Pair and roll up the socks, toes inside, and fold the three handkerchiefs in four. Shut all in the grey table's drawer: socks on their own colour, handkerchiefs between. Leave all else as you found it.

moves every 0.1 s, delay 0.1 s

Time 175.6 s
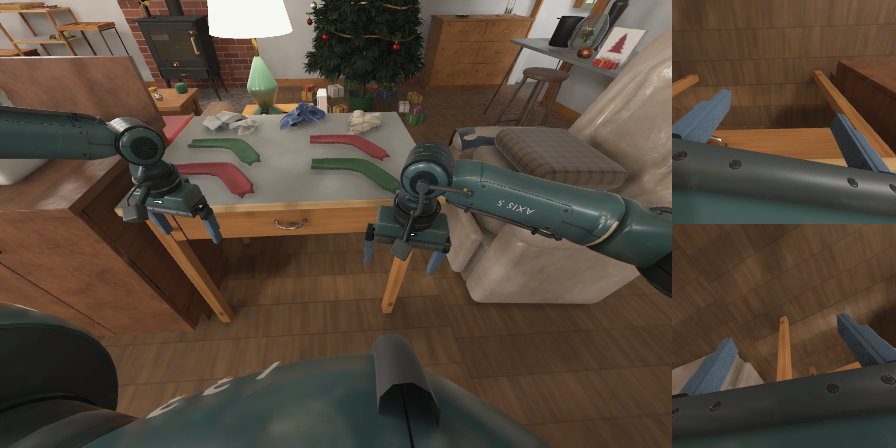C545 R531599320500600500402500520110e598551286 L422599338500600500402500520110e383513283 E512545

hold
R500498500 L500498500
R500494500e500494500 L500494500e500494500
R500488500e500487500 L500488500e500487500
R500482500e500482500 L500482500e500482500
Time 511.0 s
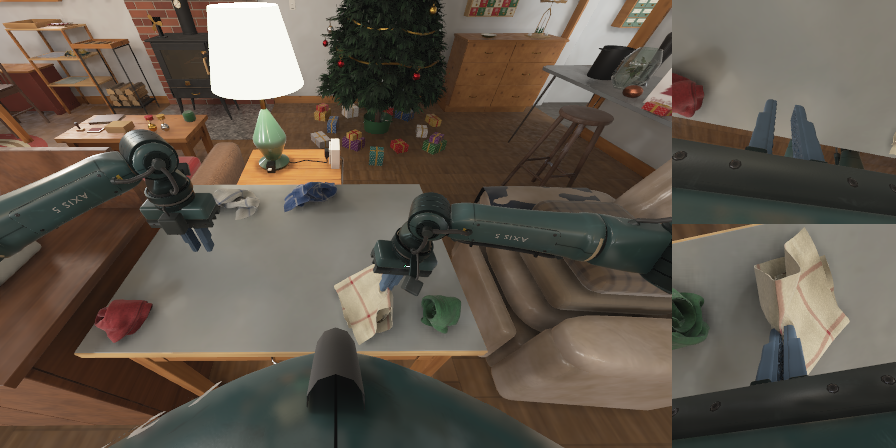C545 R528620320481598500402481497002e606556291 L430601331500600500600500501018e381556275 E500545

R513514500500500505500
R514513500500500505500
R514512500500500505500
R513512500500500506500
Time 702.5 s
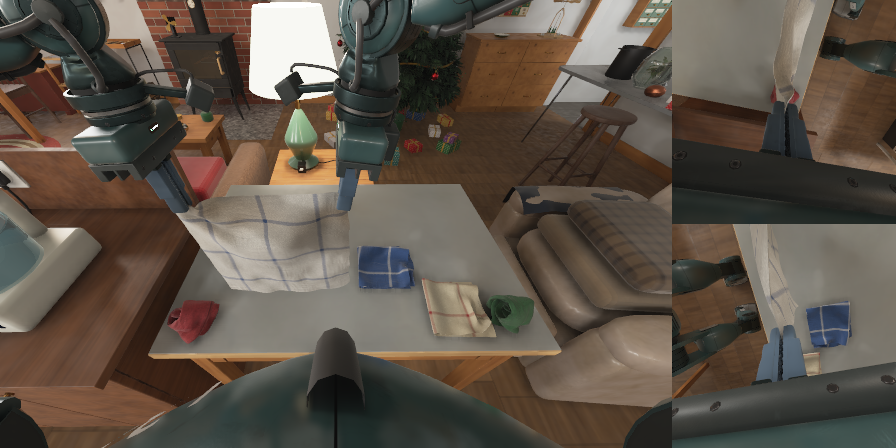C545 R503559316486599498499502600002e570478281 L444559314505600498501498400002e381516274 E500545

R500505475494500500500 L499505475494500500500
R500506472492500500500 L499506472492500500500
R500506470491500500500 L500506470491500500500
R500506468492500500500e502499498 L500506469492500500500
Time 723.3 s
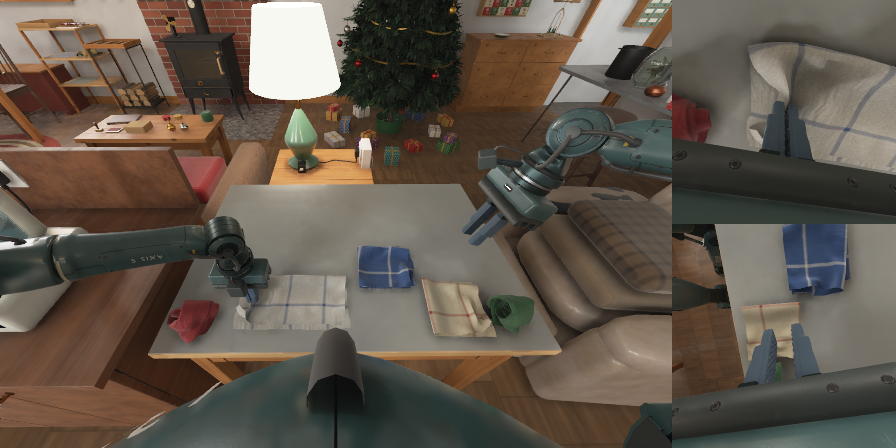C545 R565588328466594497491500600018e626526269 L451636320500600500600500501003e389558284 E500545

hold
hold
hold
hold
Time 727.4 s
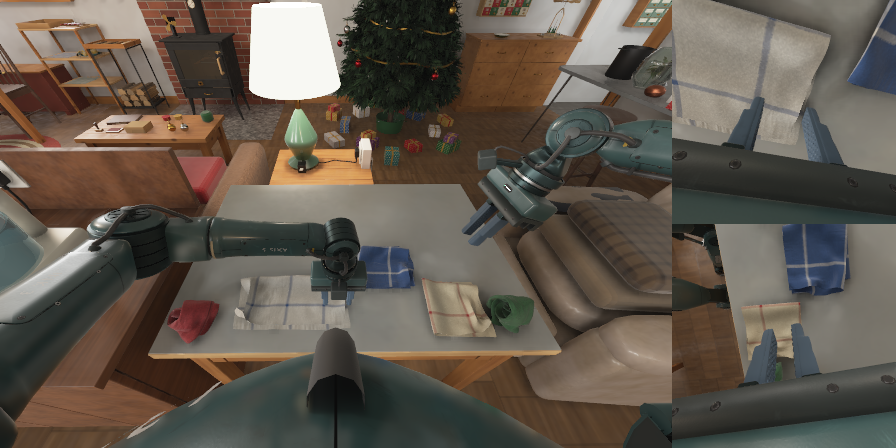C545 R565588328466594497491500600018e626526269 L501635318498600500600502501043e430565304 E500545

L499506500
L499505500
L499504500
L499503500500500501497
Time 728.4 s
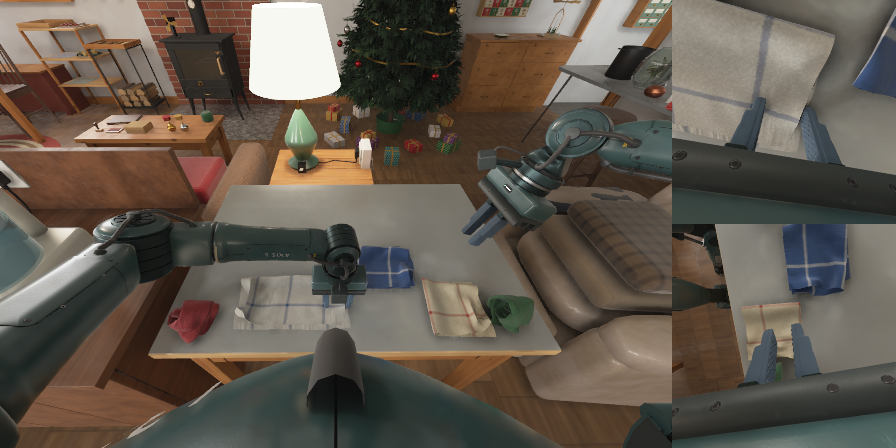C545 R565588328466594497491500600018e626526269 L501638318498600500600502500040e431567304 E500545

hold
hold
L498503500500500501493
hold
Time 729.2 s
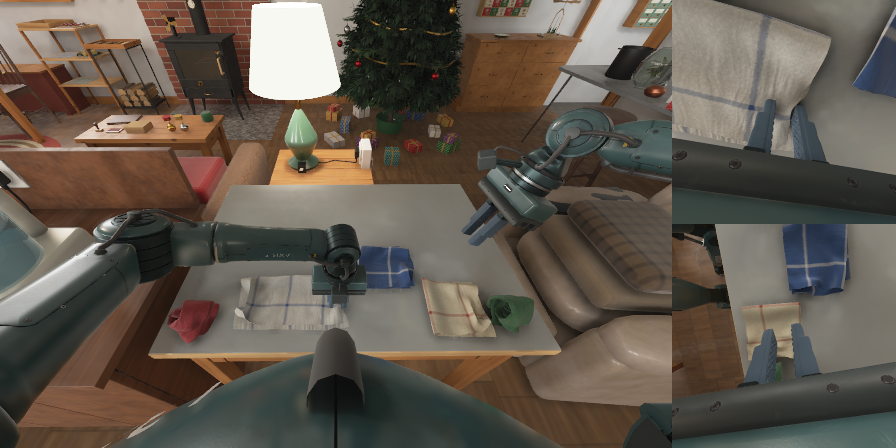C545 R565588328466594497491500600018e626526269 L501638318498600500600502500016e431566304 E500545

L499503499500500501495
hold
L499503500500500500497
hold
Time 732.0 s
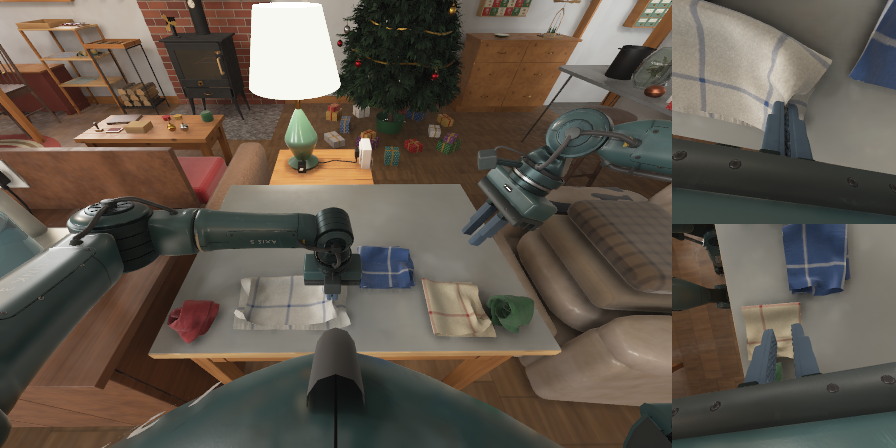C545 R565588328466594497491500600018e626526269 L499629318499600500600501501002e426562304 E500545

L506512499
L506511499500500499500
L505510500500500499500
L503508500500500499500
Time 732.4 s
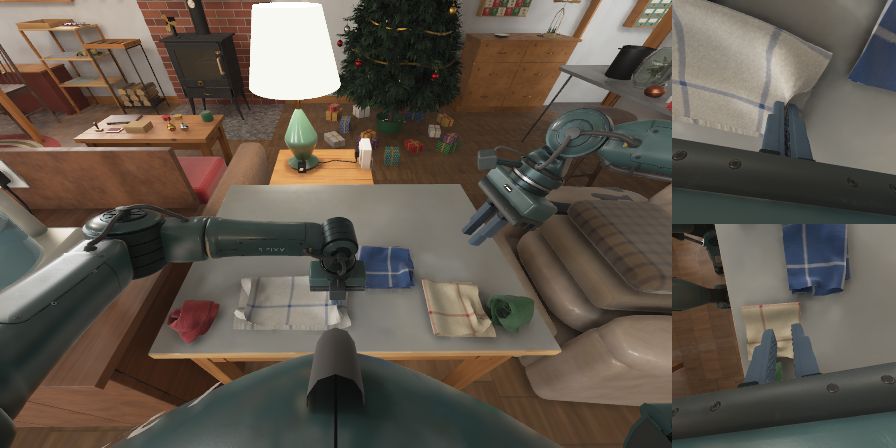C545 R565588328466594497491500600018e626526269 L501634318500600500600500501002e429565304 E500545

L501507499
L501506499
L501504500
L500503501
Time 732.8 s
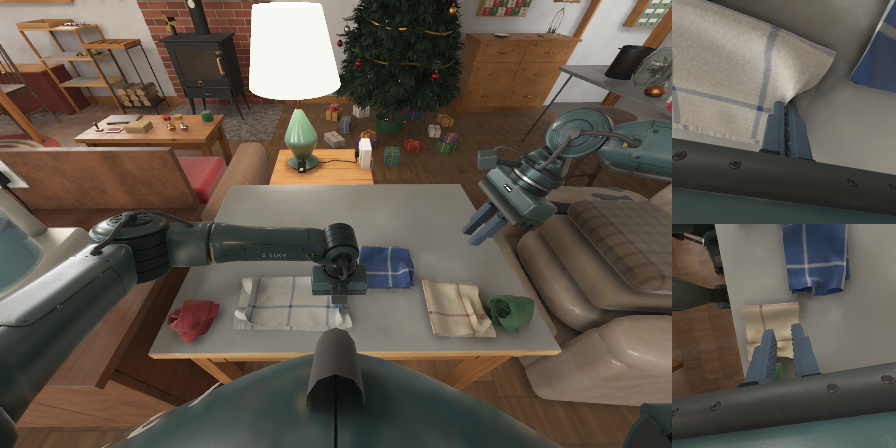C545 R565588328466594497491500600018e626526269 L502637317501600500600499501002e430567303 E500545

hold
L500501500
hold
hold
L504500500500500500536
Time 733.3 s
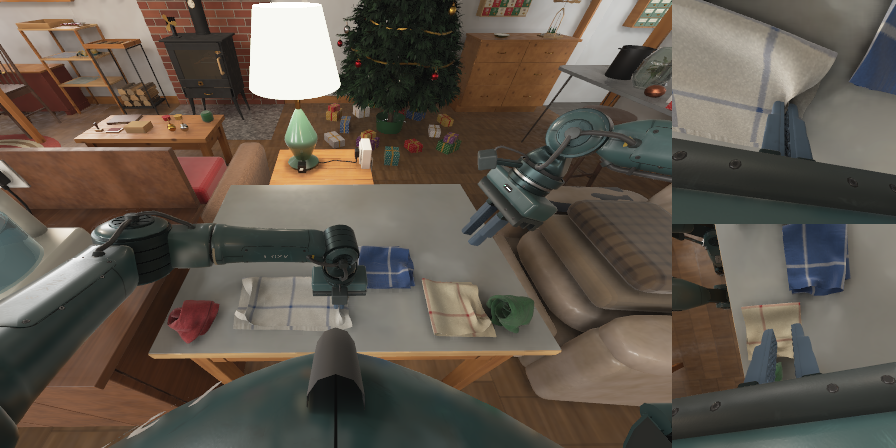C545 R565588328466594497491500600018e626526269 L502638318501600500600499501002e430567303 E500545

L508500500
L510500500
L509500500
hold
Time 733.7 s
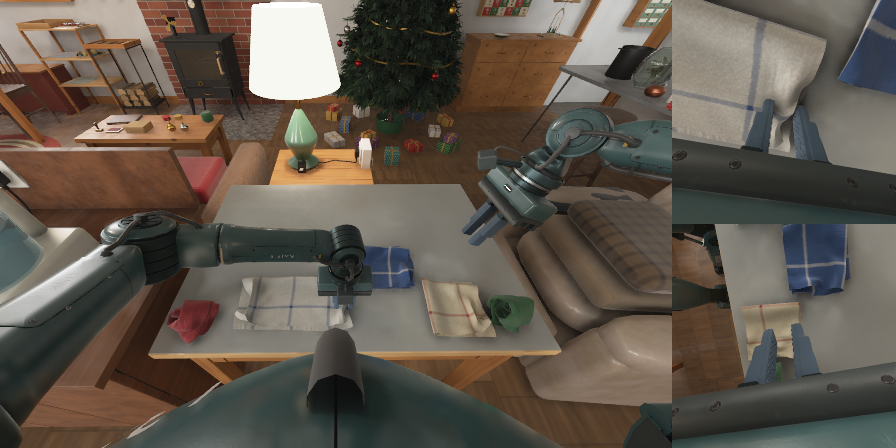C545 R565588328466594497491500600018e626526269 L506638318501600500600499501027e433567303 E500545

L502500500
hold
hold
hold
L500494500500500500512
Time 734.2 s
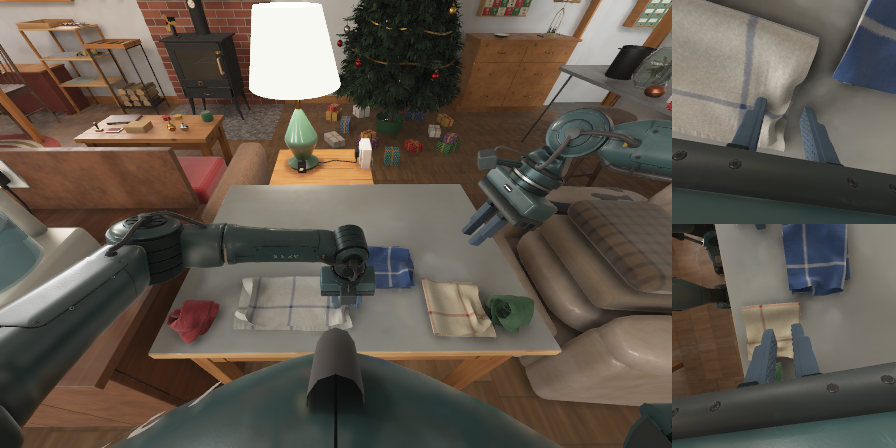C545 R565588328466594497491500600018e626526269 L507638318501600500600499501038e434568304 E500545

L500488500
L500484500
L499484500
L493485500
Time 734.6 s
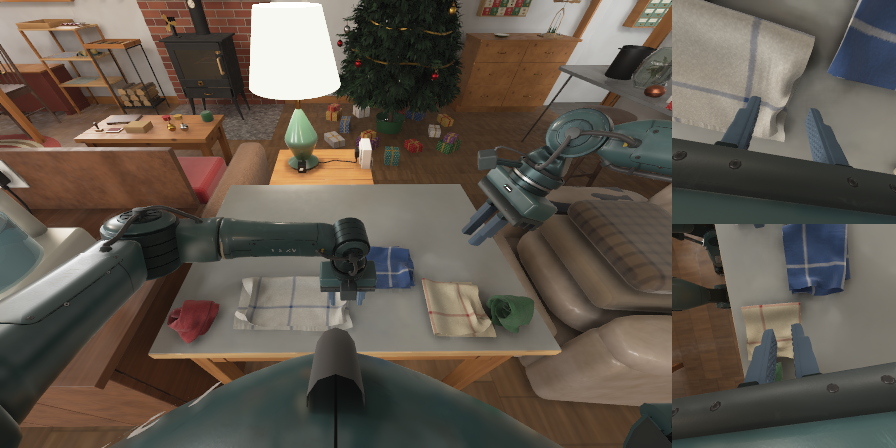C545 R565588328466594497491500600018e626526269 L506633318501600500600499501050e433566304 E500545

L485487501
L473488501
L464489501
L460492502
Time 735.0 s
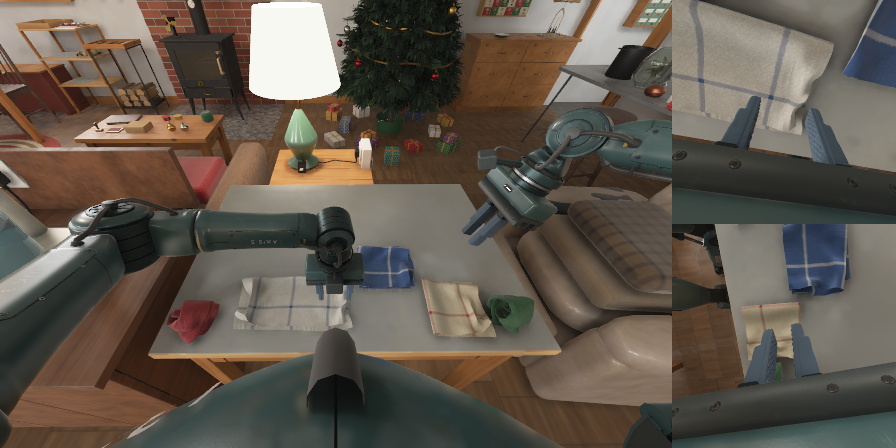C545 R565588328466594497491500600018e626526269 L498627318501600500600499501050e426562304 E500545

L459495502
L458498502
L456499502e462490484
L455500501500500499500
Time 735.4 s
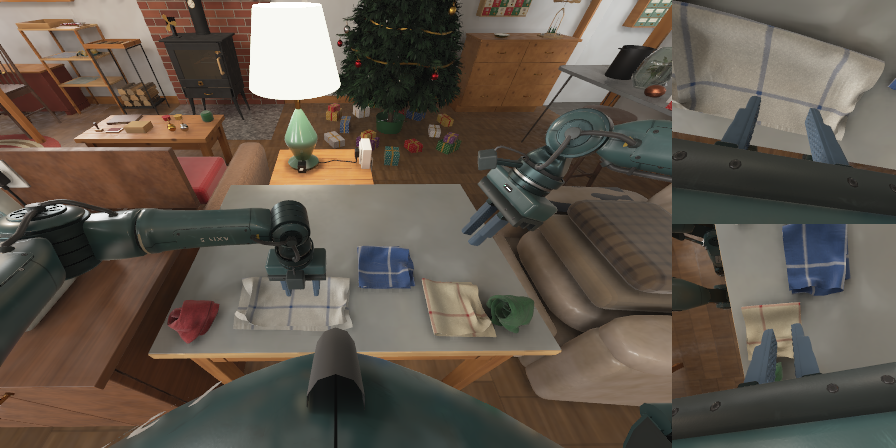C545 R565588328466594497491500600018e626526269 L480625319501600500600499501050e410559299 E500545

L455500501
L458500501
L463501501
L469504501
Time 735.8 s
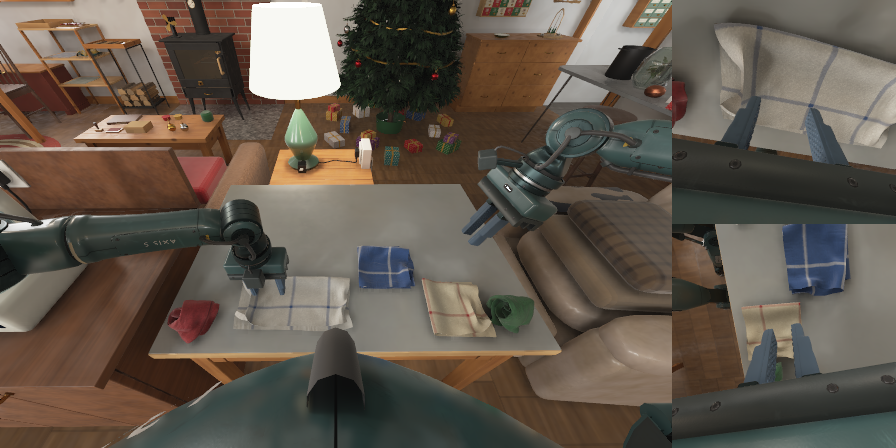C545 R565588328466594497491500600018e626526269 L459625319502600501600498501050e391555288 E500545

L474507500
L480509500
L485508500
L492505500
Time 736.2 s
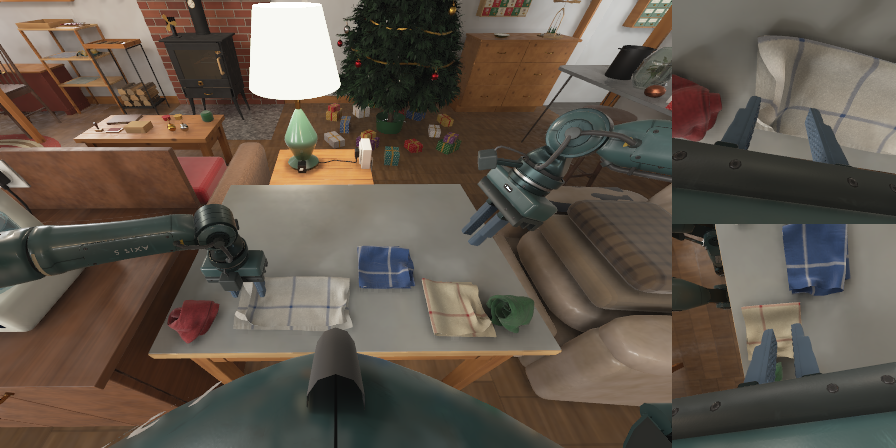C545 R565588328466594497491500600018e626526269 L451628319502600500600498501050e387555283 E500545

hold
hold
hold
L502504501500500500495
L503509501
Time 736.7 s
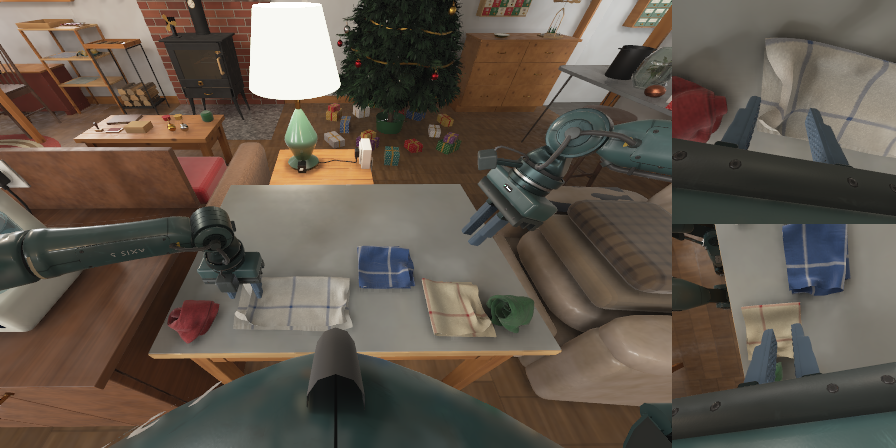C545 R565588328466594497491500600018e626526269 L449629319502600500600498501050e386555282 E500545

L504512501
L504512501
L502511500
L500510500
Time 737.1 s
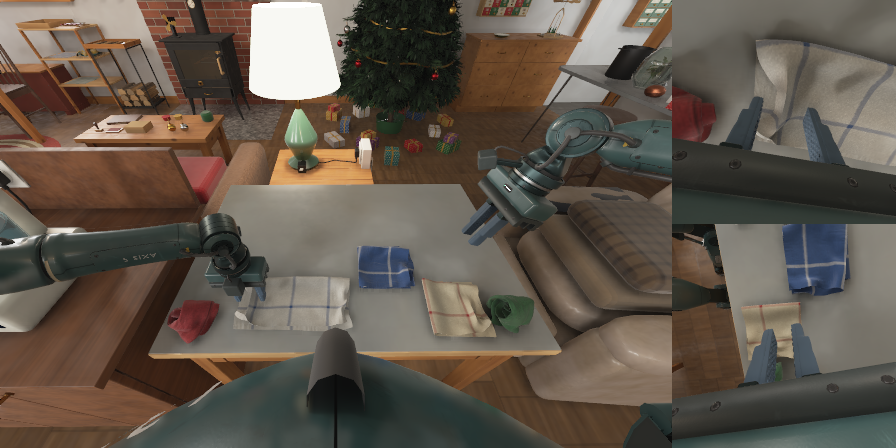C545 R565588328466594497491500600018e626526269 L451634320502600500600498501045e388557283 E500545

L500509500
L500507500
L500505500
L500504500
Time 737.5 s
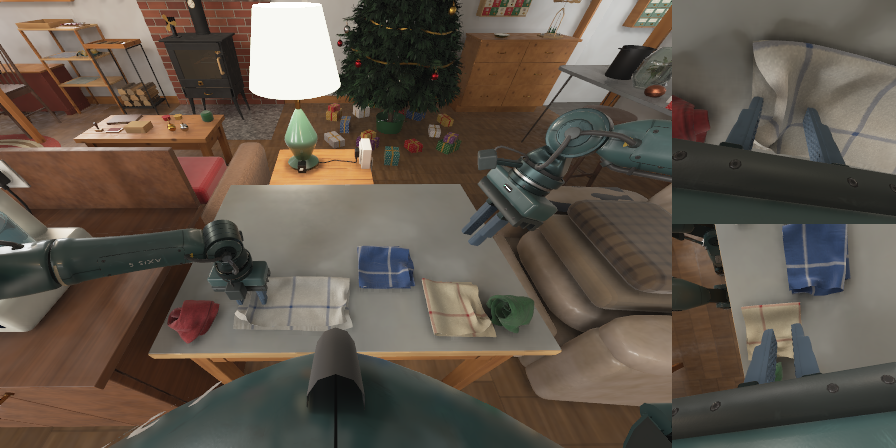C545 R565588328466594497491500600018e626526269 L451637320502600500600498501045e388559283 E500545

L500503500
L500502500
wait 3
L500503500
hold
hold
L501503500500500499493
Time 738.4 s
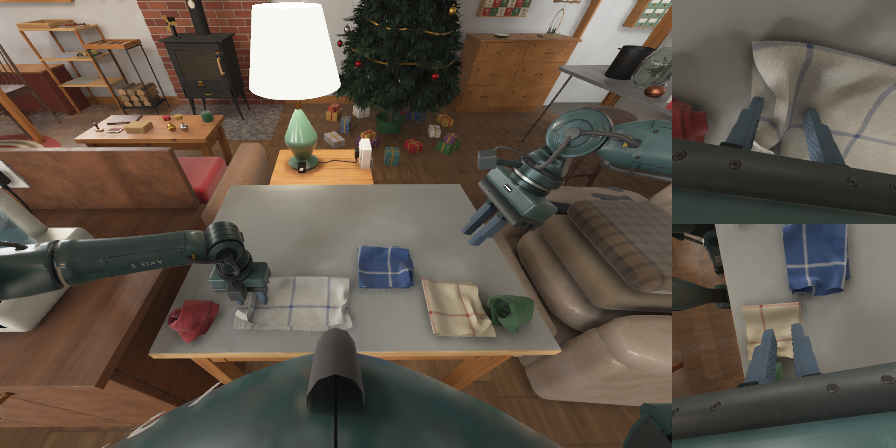C545 R565588328466594497491500600018e626526269 L451638320501600500600499501045e389560283 E500545

L503503500
L504503500e503499503
L505503499499500500493
L505503499
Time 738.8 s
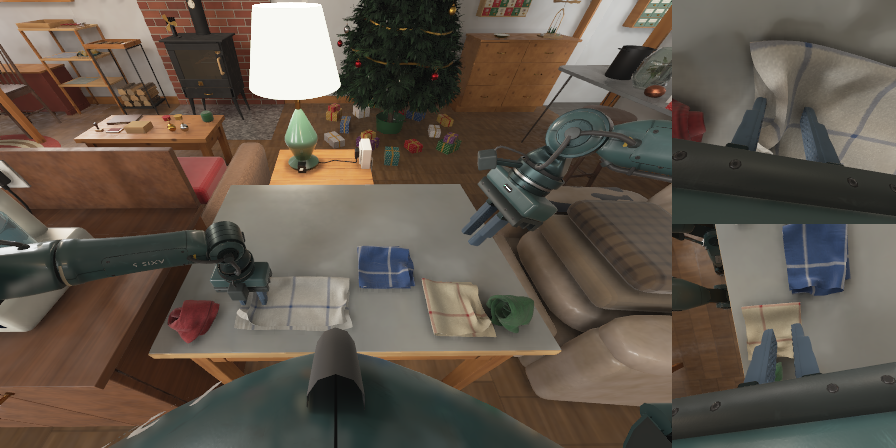C545 R565588328466594497491500600018e626526269 L452638320502600501600498501039e389559284 E500545

L505503499500500499493
L504503499
L502503499500500499493
hold
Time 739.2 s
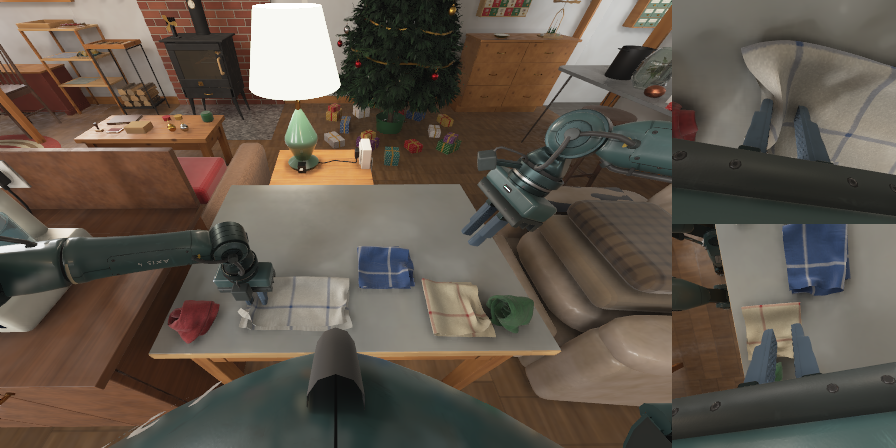C545 R565588328466594497491500600018e626526269 L453638320502600501600498501025e390560285 E500545

L501503499499500500493
hold
L500503499500500500496
hold
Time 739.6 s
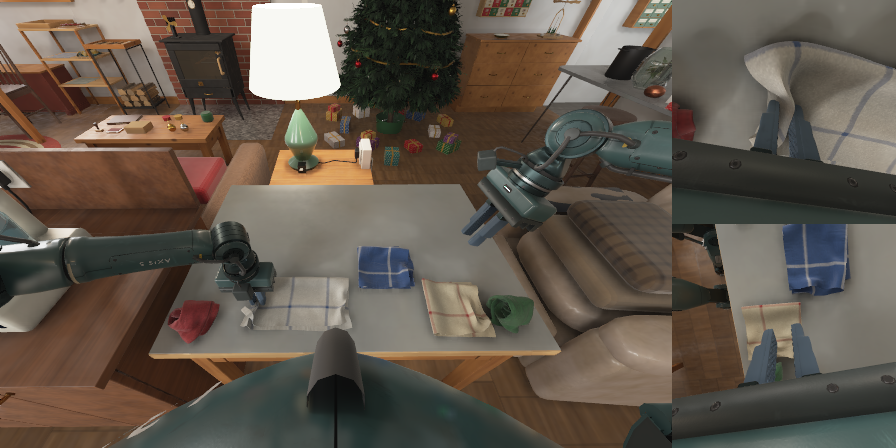C545 R565588328466594497491500600018e626526269 L454638320502600500600498501012e391560285 E500545

L500503499500500500497
hold
L500503499499500499497
hold
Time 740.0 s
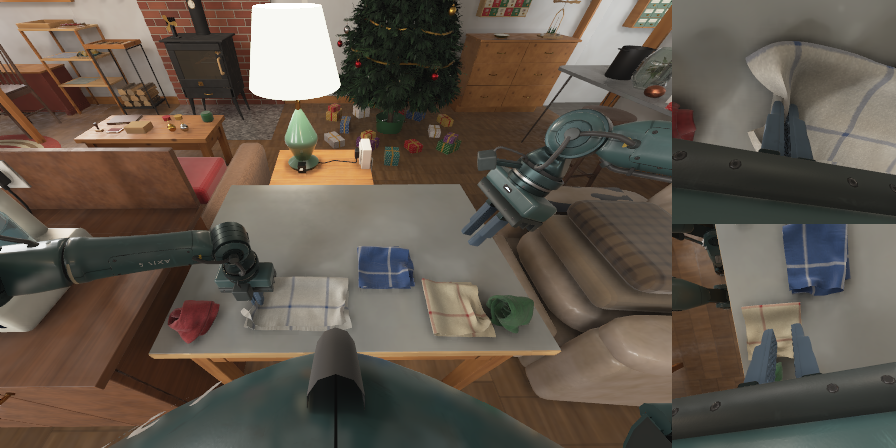C545 R565588328466594497491500600018e626526269 L454638320502600501600498501003e390560285 E500545

hold
L501496499500500500504
L502488499
L504483501500500501500
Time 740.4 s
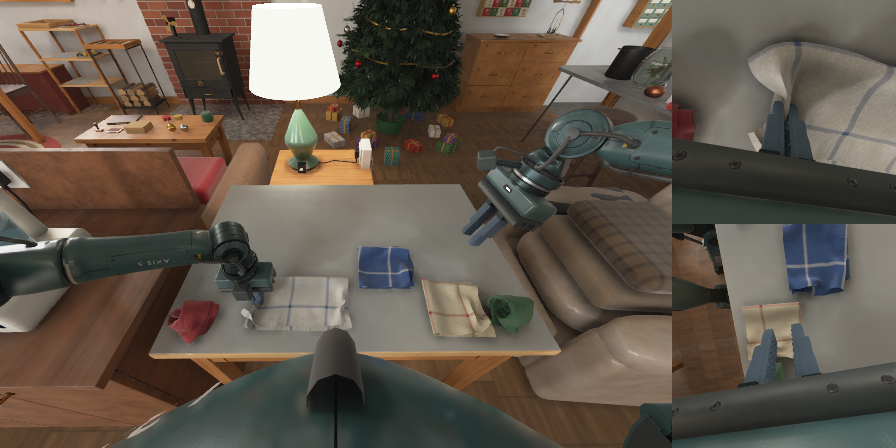C545 R565588328466594497491500600018e626526269 L454638320502600500600498501003e390560285 E500545

L506484501
L507486500500500501500
L505489500500500502500
L503494500
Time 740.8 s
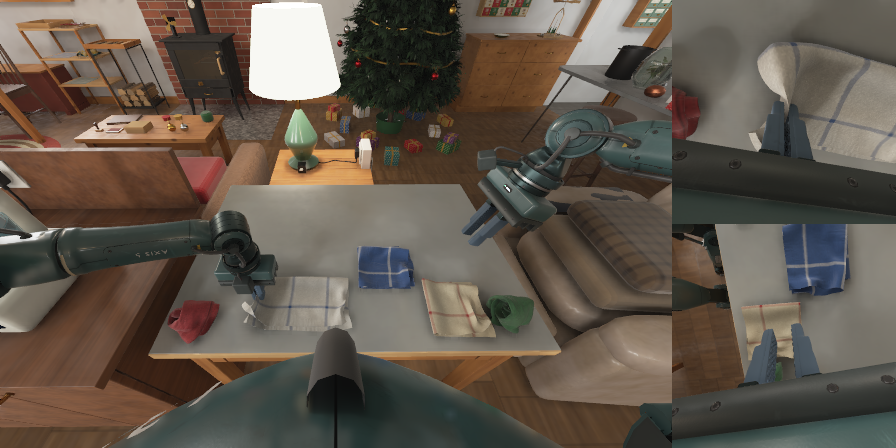C545 R565588328466594497491500600018e626526269 L456631320501600500600499501003e391557286 E500545

hold
hold
hold
L506494500500500502500
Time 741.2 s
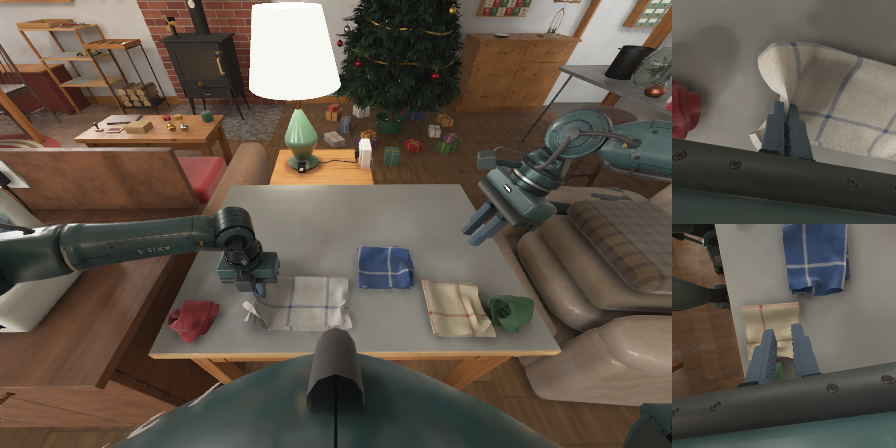C545 R565588328466594497491500600018e626526269 L457629320500600500600500501003e392557287 E500545

L513487500500500504500
L517484500500500506500
L518486500500500506500
L517489500500500506500
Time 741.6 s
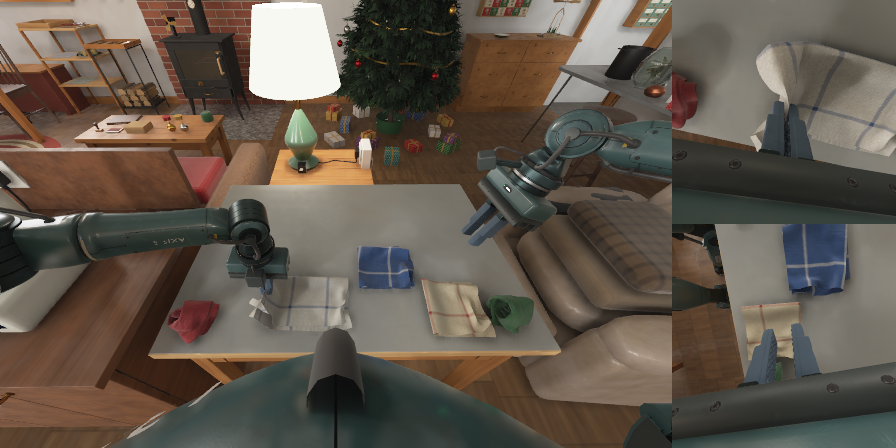C545 R565588328466594497491500600018e626526269 L462624320493600500600507501003e396556292 E500545

L516493500499500506500
L516495500500500506500
L516496500500500506500
L515497500500500506500
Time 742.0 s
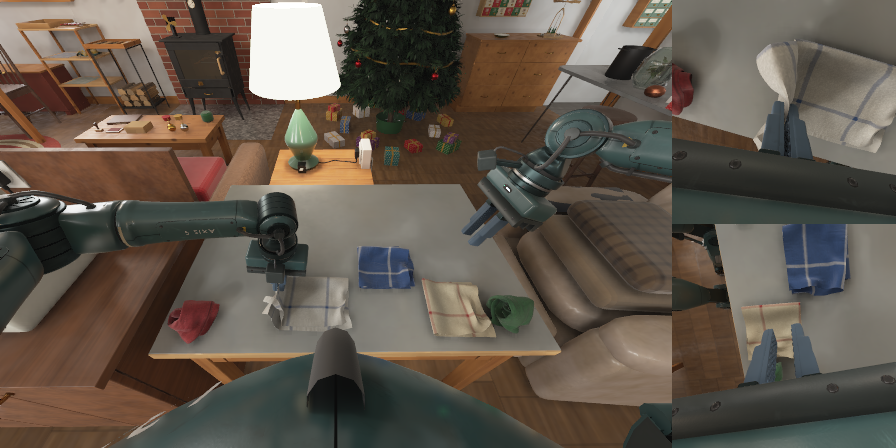C545 R565588328466594497491500600018e626526269 L470621320483599500599517501003e408555300 E500545

L515498500500500507500e524498512
L515500500500500507500e527497512
L516501500500500507500
L517503500500500506500
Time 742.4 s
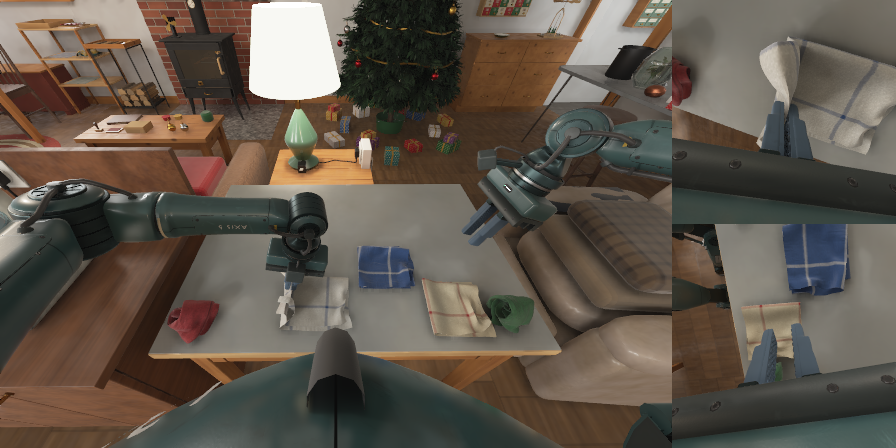C545 R565588328466594497491500600018e626526269 L477620320473596500596527501003e419554305 E500545

L517504500500500506500
L515505499500500507500
L515505499500501507500
L513506500500501507500
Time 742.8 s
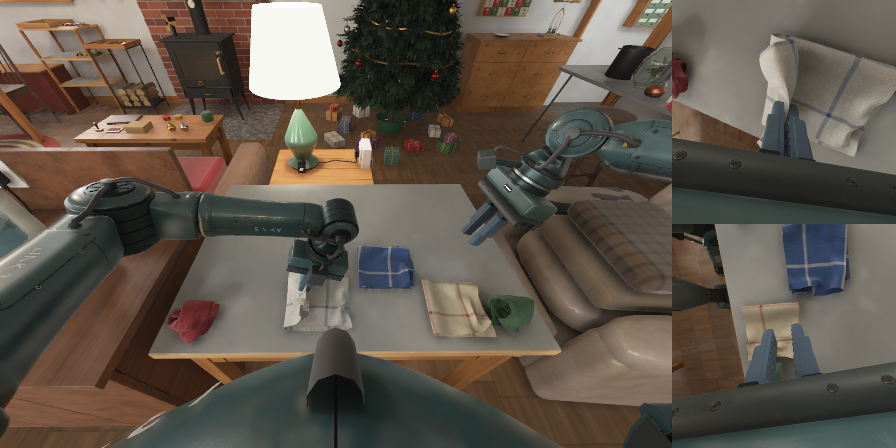C545 R565588328466594497491500600018e626526269 L483622320465593500593535501003e429555307 E500545

L513507500500500506500e526499503
L512508500500500506500e527494503
L511508501500500506500e525498501
L509509500500500506500e522504499
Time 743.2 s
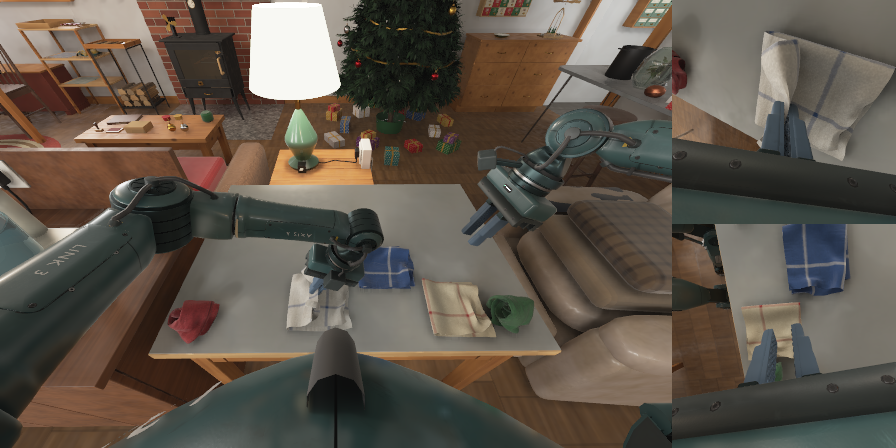C545 R565588328466594497491500600018e626526269 L489625320455590500590545500003e440555308 E500545

L508510500500500506500e521505498
L507509500500500505500e520503498
L506508500500500505500e519500498
L505508500501500504500e518500498
